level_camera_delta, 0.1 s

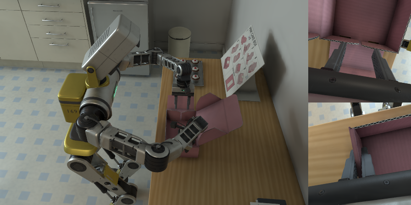R 83 1091 841, -49 87 3, 5 0 100, 9. L 137 1044 1088, -2 97 -25, -100 1 8, 51. Base. Camera 1140, -1 68 73, 100 1 0

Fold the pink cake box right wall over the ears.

R499502500500499501497 L499490518501514498497 B500500500
